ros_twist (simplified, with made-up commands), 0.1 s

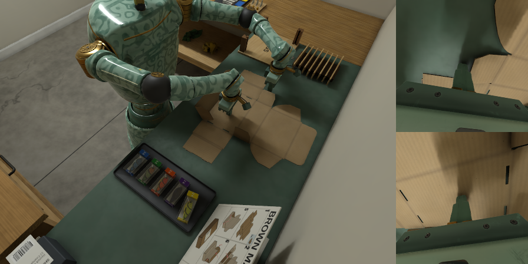R 521 47 15, -1 13 -99, 8 -99 -13, 0. L 597 279 14, 0 -2 -100, 10 -99 2, 0. Base. Camera 817 -554 817, -35 45 -82, 79 62 0

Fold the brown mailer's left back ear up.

right_twist: {linear: {x: 0.000, y: 0.000, z: 0.000}, angular: {x: 0.00, y: 0.00, z: 0.00}}
right_gripper: {position: 0.000}
left_twist: {linear: {x: 0.004, y: -0.055, z: 0.091}, angular: {x: -0.18, y: 0.01, z: 0.00}}
left_gripper: {position: 0.000}
cmd_vel: {linear: {x: 0.000, y: 0.000}, angular: {z: 0.00}}
